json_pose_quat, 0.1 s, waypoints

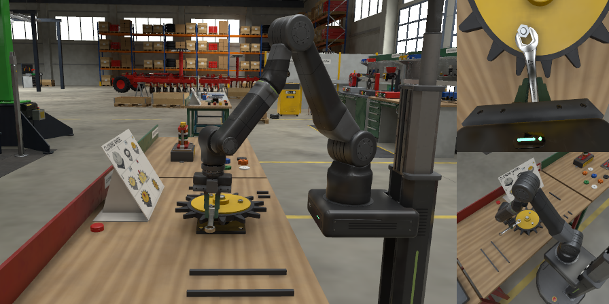R 518 157 97, 3 1 -100, -100 2 -3, 17. Base. Camera 491 1293 510, -2 -98 -19, -100 2 1
{"arm": {"position": [0.518, 0.157, 0.097], "rotation": [0.011, -0.699, 0.715, -0.007], "gripper": 0.017}, "base": [0.000, 0.000, 0.000]}

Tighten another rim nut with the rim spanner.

{"arm": {"position": [0.518, 0.158, 0.097], "rotation": [0.011, -0.699, 0.715, -0.008], "gripper": 0.000}}
